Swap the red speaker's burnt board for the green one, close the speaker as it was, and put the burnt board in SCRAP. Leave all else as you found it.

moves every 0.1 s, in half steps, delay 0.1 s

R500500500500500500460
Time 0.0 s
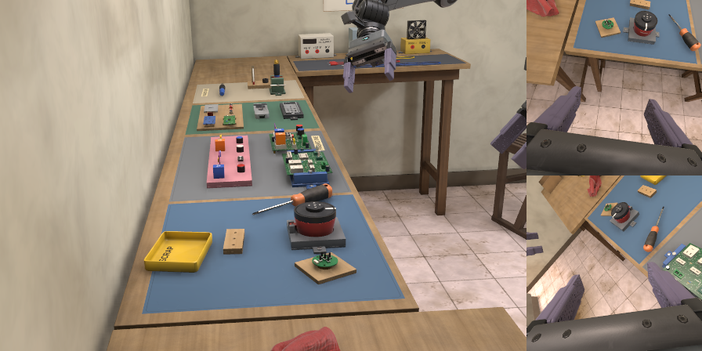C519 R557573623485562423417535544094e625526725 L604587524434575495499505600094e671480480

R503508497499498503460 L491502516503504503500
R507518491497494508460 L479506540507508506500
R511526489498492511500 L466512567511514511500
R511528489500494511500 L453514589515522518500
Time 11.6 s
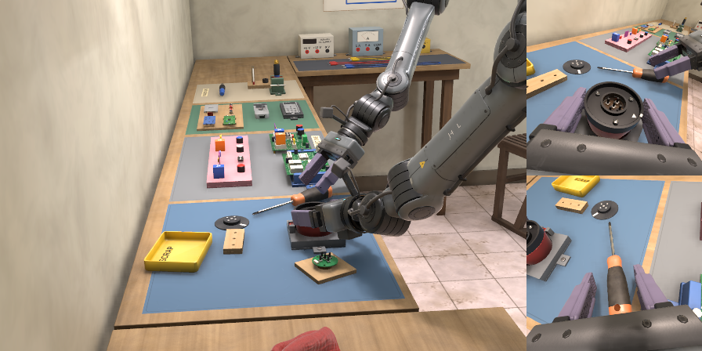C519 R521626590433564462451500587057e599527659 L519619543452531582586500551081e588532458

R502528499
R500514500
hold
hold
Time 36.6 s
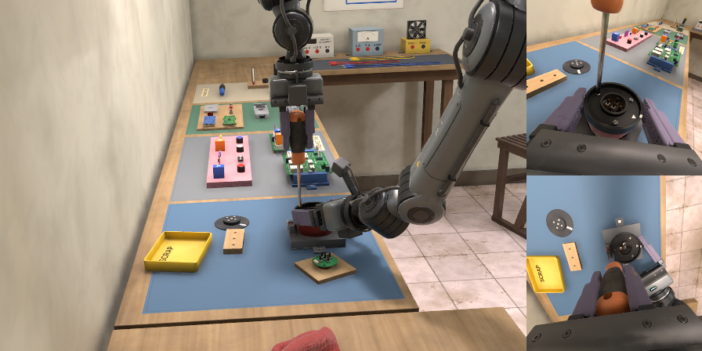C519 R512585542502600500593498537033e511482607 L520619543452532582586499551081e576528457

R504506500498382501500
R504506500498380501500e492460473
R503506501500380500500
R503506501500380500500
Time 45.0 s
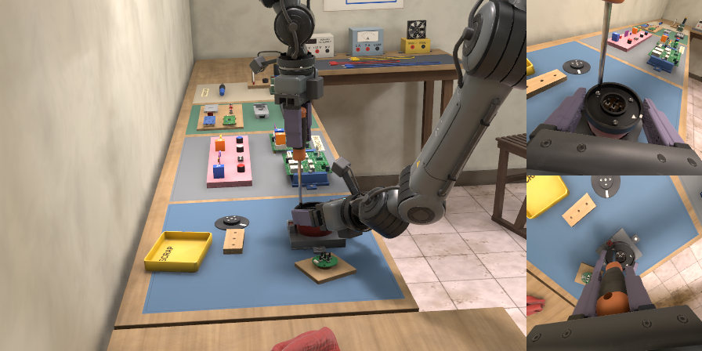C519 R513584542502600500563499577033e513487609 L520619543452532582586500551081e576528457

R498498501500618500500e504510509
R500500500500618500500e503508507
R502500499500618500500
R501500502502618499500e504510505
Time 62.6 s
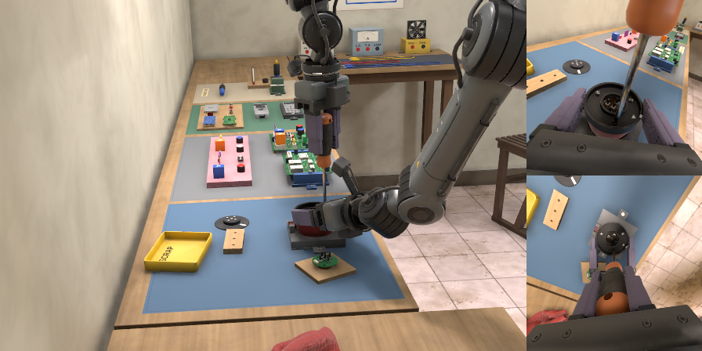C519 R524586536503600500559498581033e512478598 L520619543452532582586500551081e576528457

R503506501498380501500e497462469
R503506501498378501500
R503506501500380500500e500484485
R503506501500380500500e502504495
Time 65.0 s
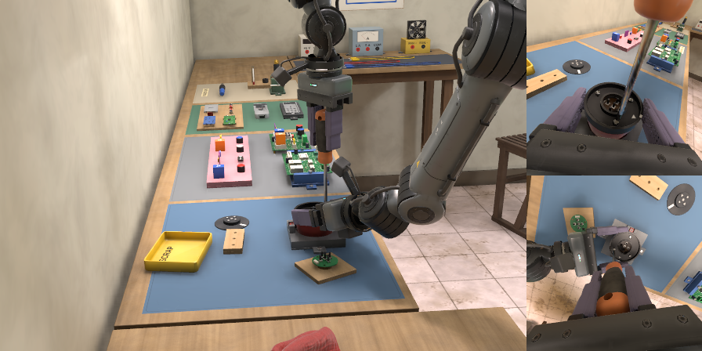C519 R525584537501600501458499591033e514486602 L520619543452532582586500551081e576528457

R500500500502618499500e501506504
R500500500502618499500e500502506
R501502502500618500500e500502506
R498500501500618500500e501506508
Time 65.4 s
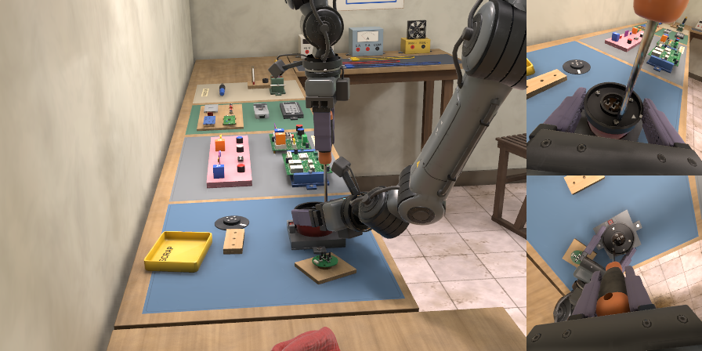C519 R525584537502600500554499584033e514487603 L520619543452532582586500551081e576528457

R498500501500618500500e501506508
R500500500500618500500e503508507
R502498499500618500500e502506506
R500500500502618499500
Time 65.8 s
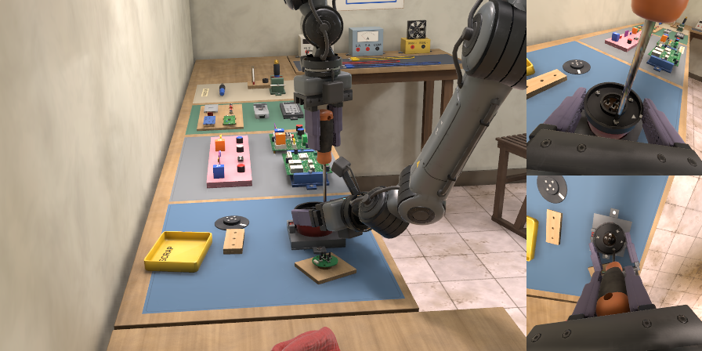C519 R525584537501600498598499522033e514488605 L520619543452532582586500551081e576528457

R498500501502618499500e502508506
R501500502500618500500e502506506
R501498502500618500500e501500502
R503500501500610500500
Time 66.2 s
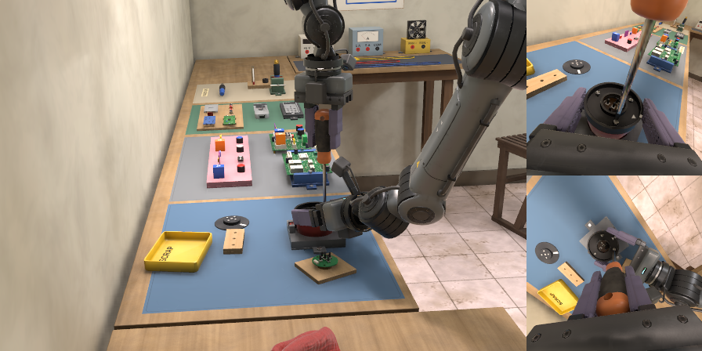C519 R525584537500600498578499437033e515490606 L520619543452532582586500551081e576528457

R500500500500568500500e503508503
R500500500500524500500
R497498499500504500500
hold
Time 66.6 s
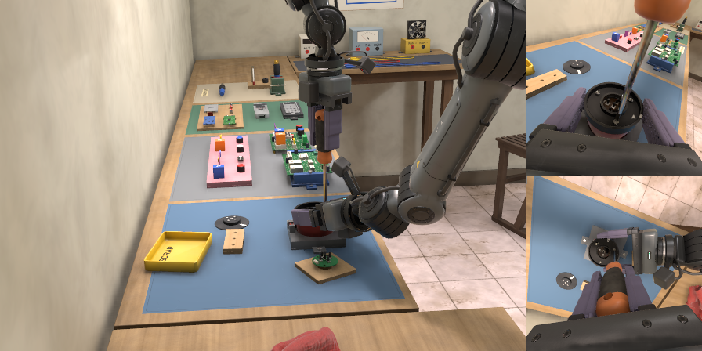C519 R524584537500600498555499417033e515491606 L520619543452532582586500551081e576528457

R500502500
R502510499
R502516499500492500500
R500512500498450501500
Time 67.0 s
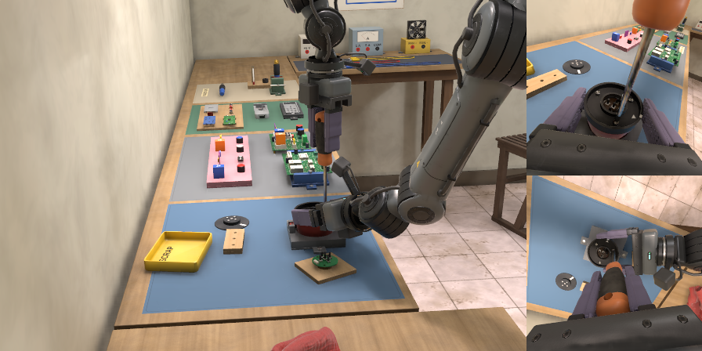C519 R525586537500600499561499421033e516492606 L520619543452532582586500551081e576528457

R500506500498406501500
R500506500498386501500e486466486
R501506497498380501500
R502506499498380501500
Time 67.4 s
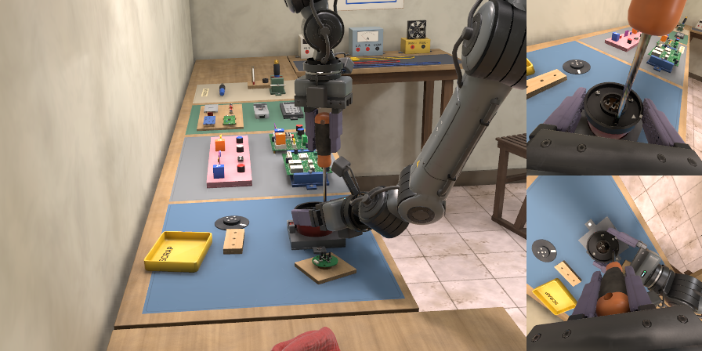C519 R524586537502600499600498494033e513485603 L520619543452532582586500551081e576528457

R502506499498380501500e491464476
R502506499498382501500
R502506499498382501500e493458466
R502506499498380501500
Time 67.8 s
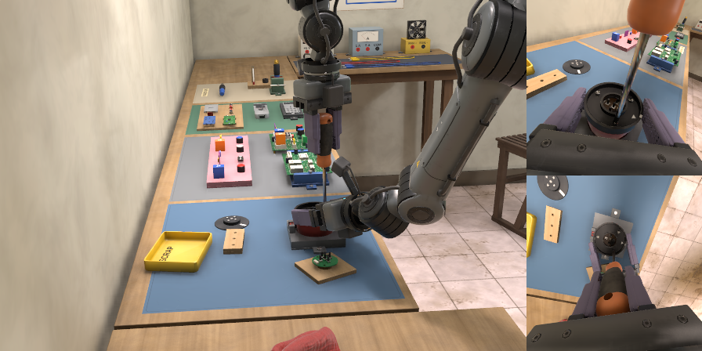C519 R524586537502600500576499565033e511476597 L520619543452532582586500551081e576528457

R502508499498380501500
R504508500498380501500e501478476
R504508500498380501500e503500490
R503508501498380501500e503514501
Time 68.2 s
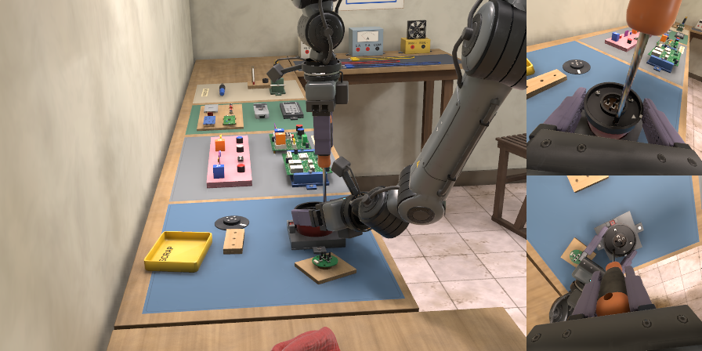C519 R524586536501600501485499599033e511470593 L520619543452532582586500551081e576528457

R503506501500380500500e501512504
R503508501500380500500e501510504
R503508501500380500500e502506499
R501506502499380498500e501502497
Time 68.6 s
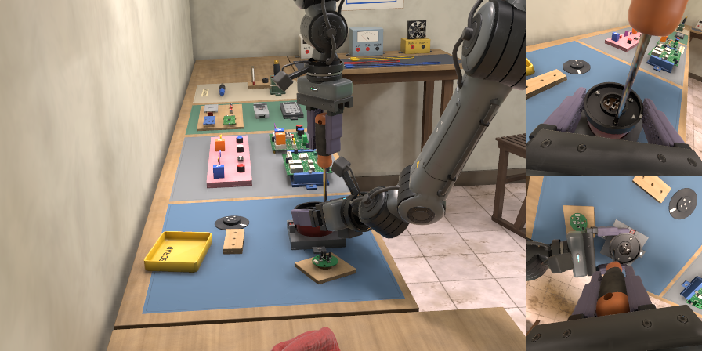C519 R525586536500600502413499550033e511472592 L520619543452532582586500551081e576528457

R501506502499380498500e500500500
R501506504498380501500e499496498
R503508503498380501500e500498496
R501506502500380500500e500490494
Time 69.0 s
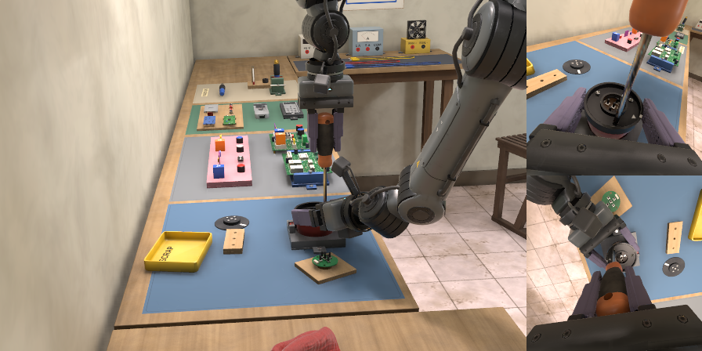C519 R525586537499600501403499474033e511470592 L520619543452532582586500551081e576528457

R501506502500388500500e500498496
R501498502500430500500e498502507
R501492502500484500500e498514518
R500490500500544500500e500532528
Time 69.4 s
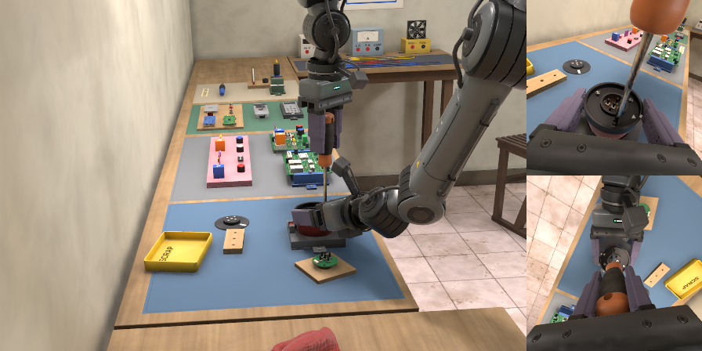C519 R525585537499600500428499430033e511471594 L520619543452532582586500551081e576528457

R499494498500594500500
R502498499500614500500
R500500500500616500500
R500500500502618499500e506526510
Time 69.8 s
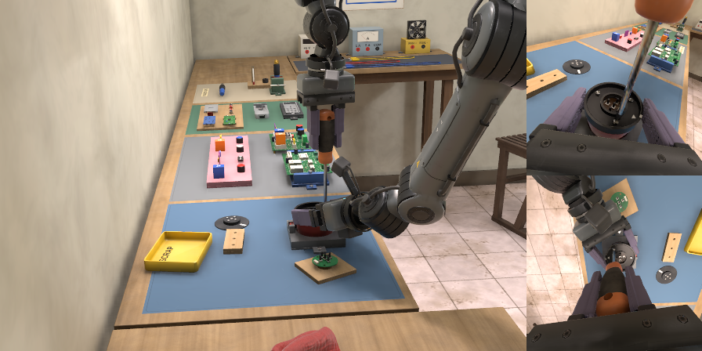C519 R525584537499600501400499502033e512480599 L520619543452532582586500551081e576528457

R500500500502618499500
R499498498500618500500
R500500500500618500500e506522510
R498500501500618500500e504512505
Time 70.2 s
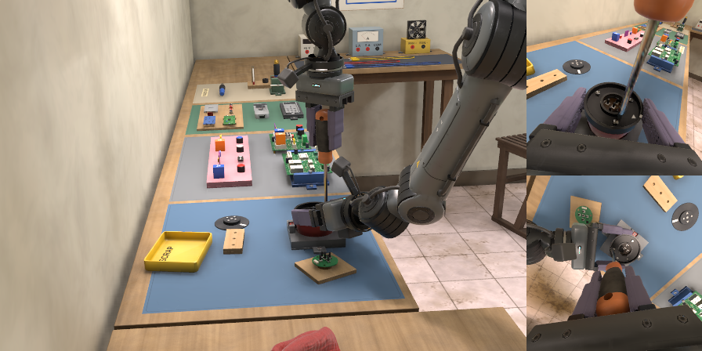C519 R525584537501600501439500579033e513485602 L520619543452532582586500551081e576528457

R499500498500618500500e501506504
R500500500500618500500e502508506
R500500500502618499500e500502504
R500500500502618499500e503508507
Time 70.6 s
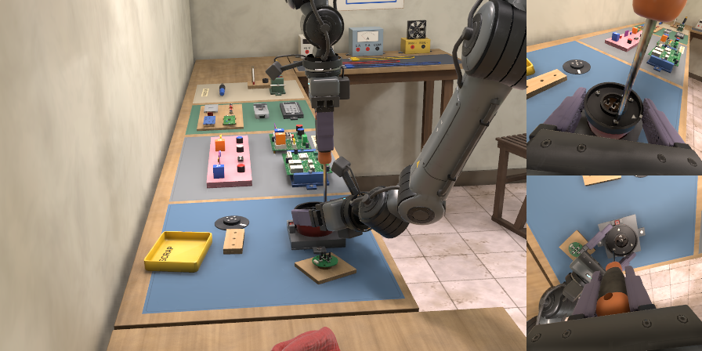C519 R525584537502600500523499597033e514486603 L520619543452532582586500551081e576528457

R498500501500618500500e501504508
R501500502500618500500e502508510
R500500500500618500500e500504506
R500500500500618500500
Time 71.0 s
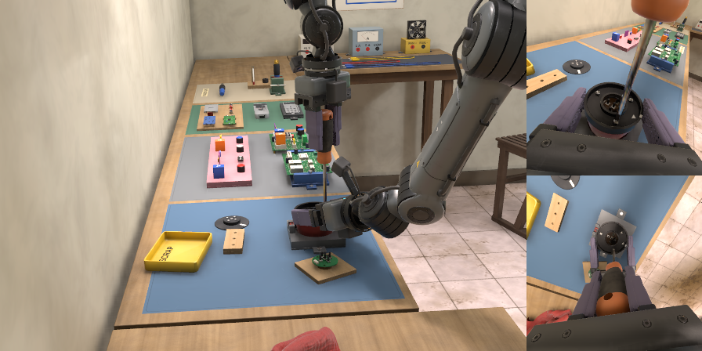C519 R525584537502600499590499543033e514488605 L520619543452532582586500551081e576528457

R498500501500618500500e503508507
R501500502499618498500e501506504
R500498500500618500500e504510505
R500500500502618499500e504508500
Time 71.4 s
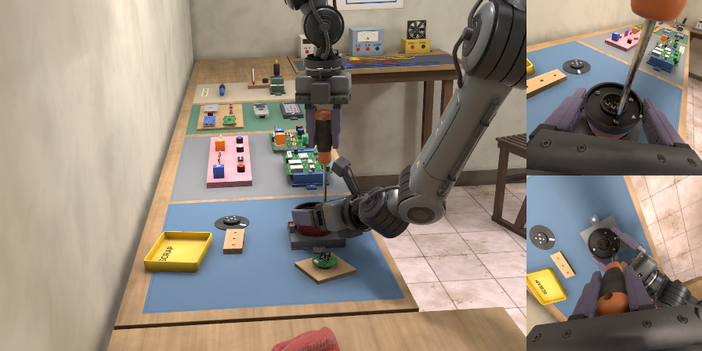C519 R524584537500600498590499456033e515490606 L520619543452532582586500551081e576528457

R502502499500610500500
R500508500500568500500
R501516502500516500500
R500512500500454500500e493486494
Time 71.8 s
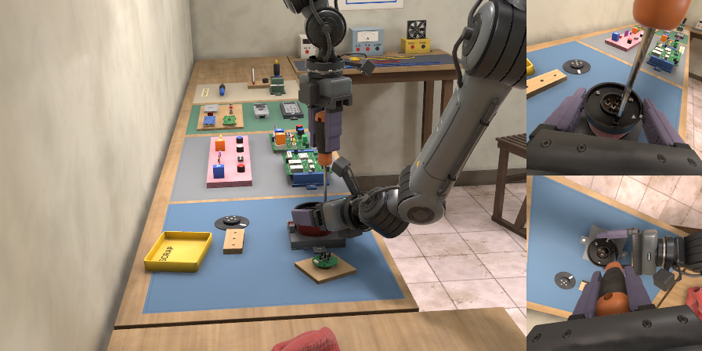C519 R525586537499600498561499421033e516493607 L520619543452532582586500551081e576528457

R500506500500406500500e485468489
R500506500500386500500
R502506499498380501500
R502506499498380501500
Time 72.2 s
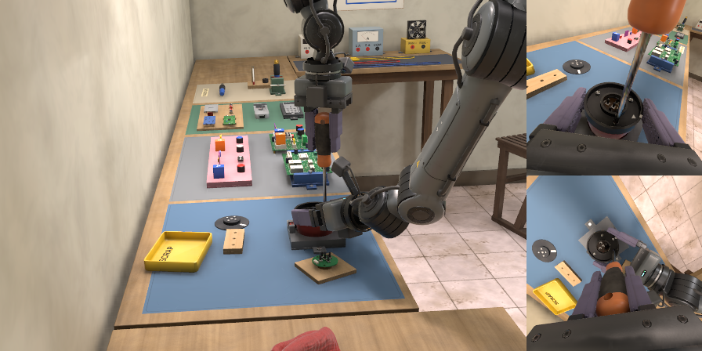C519 R524586537501600498598499482033e513486604 L520619543452532582586500551081e576528457

R502506499498380501500
R502506499500380500500
R502506499498380501500
R503506501498380501500
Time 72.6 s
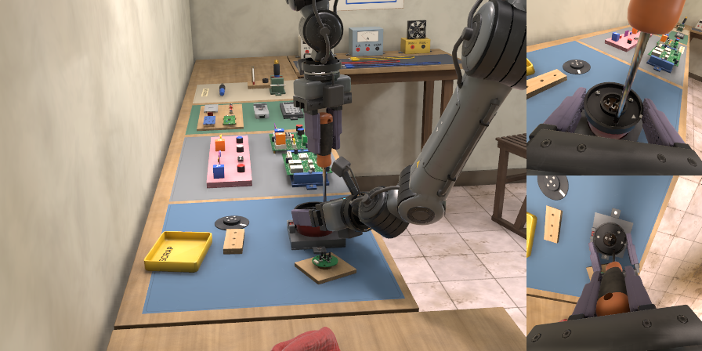C519 R524585537502600500576499565033e512479599 L520619543452532582586500551081e576528457

R503506501498378501500e496460467
R502506499500378500500
R503506501500380500500e501476474
R503506501498380501500e502498489
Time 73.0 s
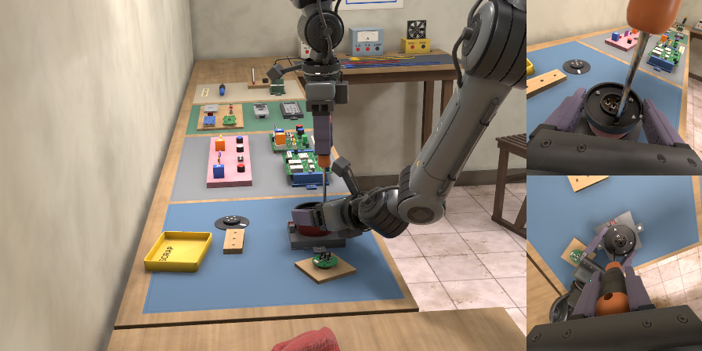C519 R524585536502600501485499599033e511471593 L520619543452532582586500551081e576528457

R503506501498380501500e502508499
R503506501500380500500e501510504
R503506501500380500500e501504497
R501506502500380500500e501502497
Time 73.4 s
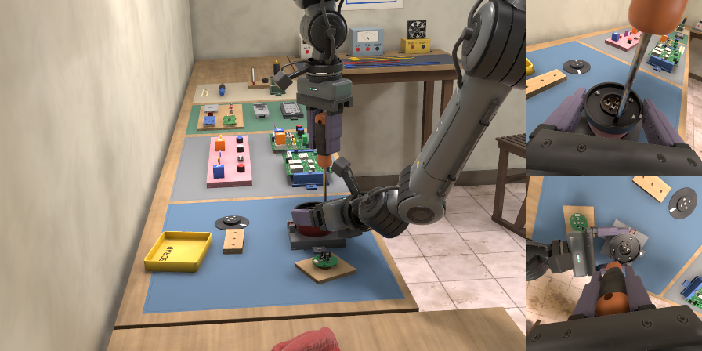C519 R525585536500600502420499560033e511472592 L520619543452532582586500551081e576528457

R501506502500380500500e501504502
R501506502500380500500
R501506502500378500500e499494498
R501506502500378500500e500502504
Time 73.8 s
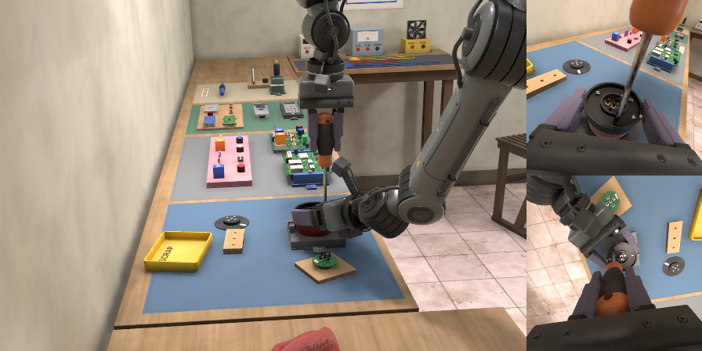C519 R525585536499600502403499475033e511470592 L520619543452532582586500551081e576528457

R501506504498388501500e499498503
R501508502500430500500
R501508502500474500500
hold
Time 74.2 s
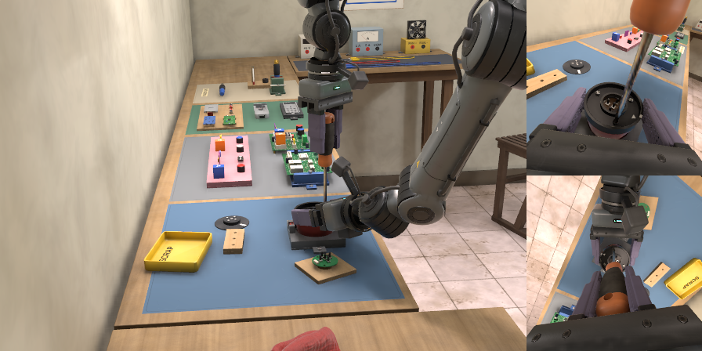C519 R525585537498600501429499429033e511469591 L520619543452532582586500551081e576528457

R501508502
R500506500
R501498502e499508509
R501492502500506500500e498516518
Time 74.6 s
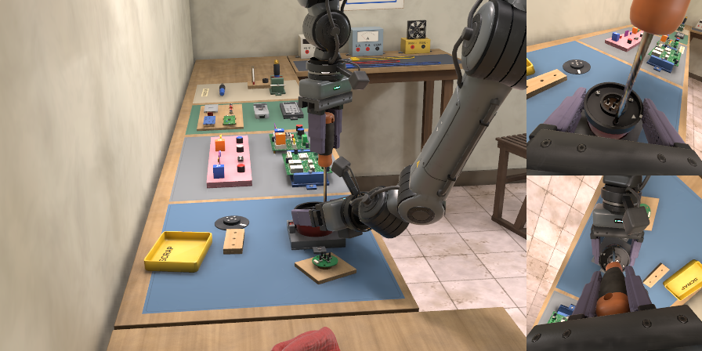C519 R525585537498600500430499429033e511470592 L520619543452532582586500551081e576528457

R500490500500548500500e501530523
R499494498500594500500e503540525
R500498500500614500500
R500500500500618500500
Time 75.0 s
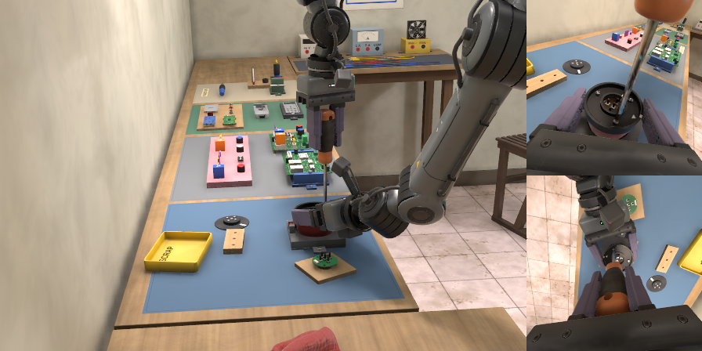C519 R525584537499600501400499491033e511477598 L520619543452532582586500551081e576528457

R499500498500618500500e507528512
R500500500500618500500
R499500498500618500500
R500500500500618500500e507526512
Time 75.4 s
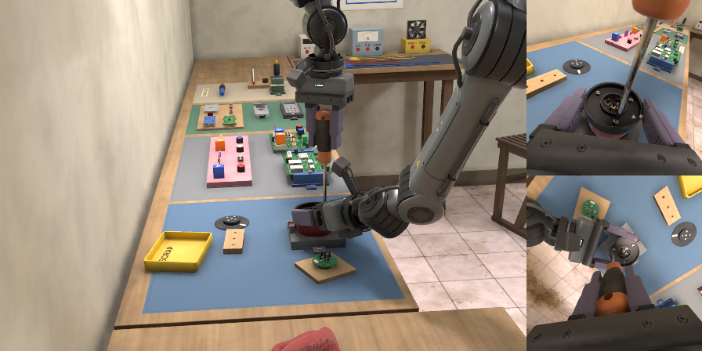C519 R525584537500600501423499564033e513484601 L520619543452532582586500551081e576528457

R500500500500618500500e502510506
R500500500500618500500e501506504
R500500500502618499500e501502502
R500500500500618500500e500504506
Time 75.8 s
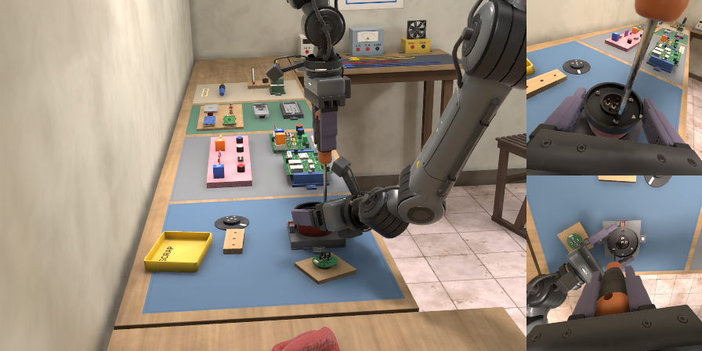C519 R525584537502600501502499600033e514486602 L520619543452532582586500551081e576528457

R499500498500616500500e499500509
R500500500499618498500
R498498501500618500500e502506510
R501500502502618499500e500504506
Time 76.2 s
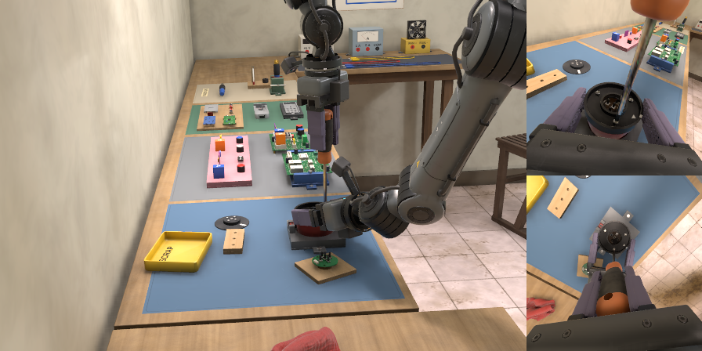C519 R525584537502600499579499562033e514488605 L520619543452532582586500551081e576528457

R498500501500618500500e502508506
R501500502500620500500e504510509
R500498500500618500500e506512509
R500500500499618498500e503508503
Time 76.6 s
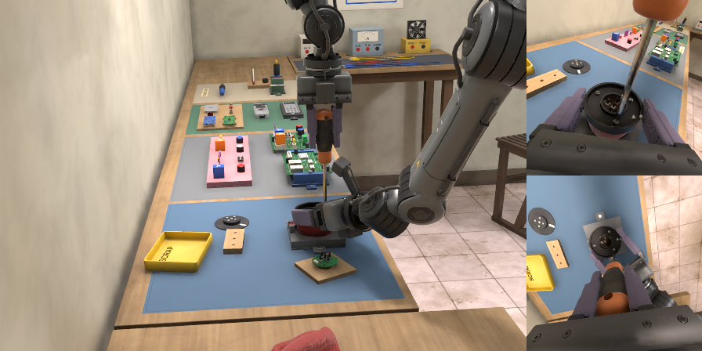C519 R524584537501600498597499477033e515490606 L520619543452532582586500551081e576528457

R501502502500618500500
R500500500500610500500e510522505
R502508499500568500500
R500516500500516500500
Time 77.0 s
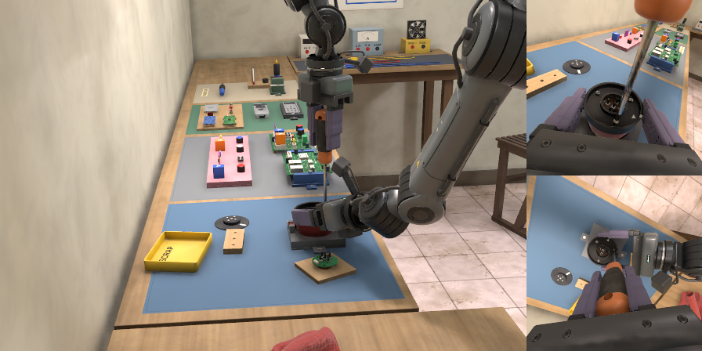C519 R525585537499600498556499417033e516494607 L520619543452532582586500551081e576528457

R499512498500454500500e502504499
R500508500500406500500e494488496
R500506500498384501500e488474492
R500506500498380501500
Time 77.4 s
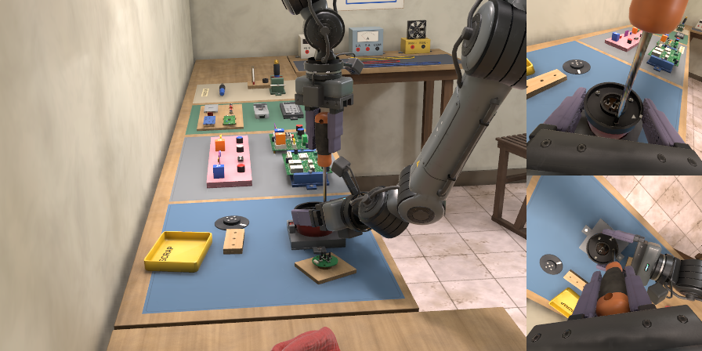C519 R524585537501600498592499461033e515491606 L520619543452532582586500551081e576528457

R502506499498380501500
R502506499498380501500e487464477
R502506499500380500500
R502506499498380501500
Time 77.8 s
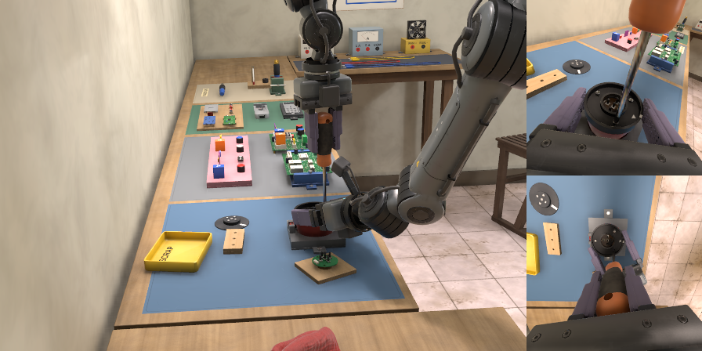C519 R524585537502600499588498547033e512483601 L520619543452532582586500551081e576528457

R503506501498380501500e492460473
R502506499498380501500
R502506499500380500500
R503506501498380501500
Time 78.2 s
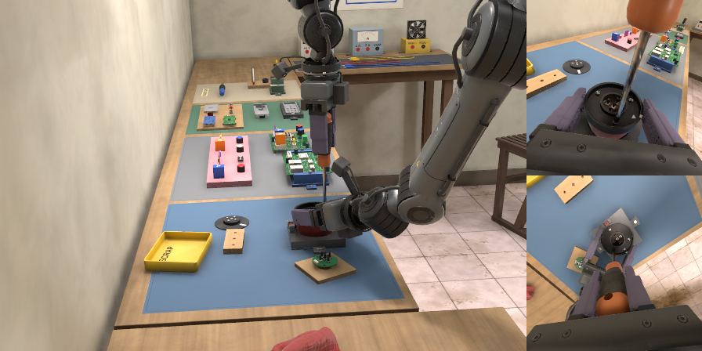C519 R524585536502600501519499598033e511474595 L520619543452532582586500551081e576528457

R503506501498380501500e500480483
R503506501498378501500e502500493
R503506501500380500500e502506499
R503506501500380500500e502506499
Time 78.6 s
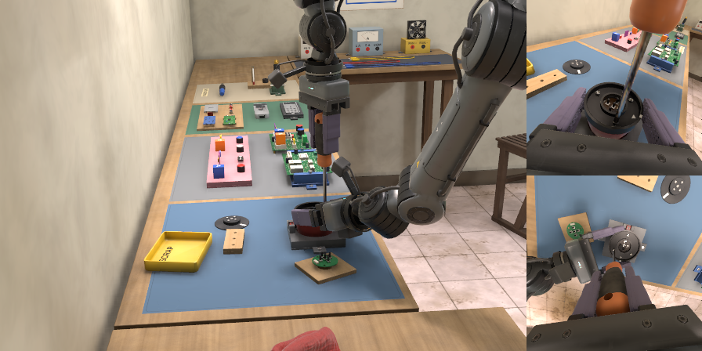C519 R525585536501600502435499576033e511471593 L520619543452532582586500551081e576528457

R503506501500380500500e501502497
R501506502500380500500e500500500
R501506502499380498500e499494498
R501506502499380498500e499494498
